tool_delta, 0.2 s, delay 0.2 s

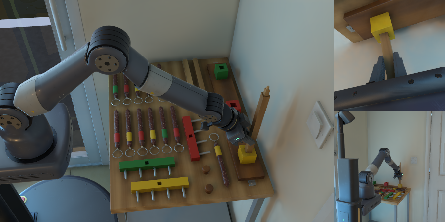R 276 947 712, 64 76 8, -11 0 99, 19. Base. Camera 1078, 1 75 66, 100 -1 0

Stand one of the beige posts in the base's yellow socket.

R510499512500500500481 B500500500
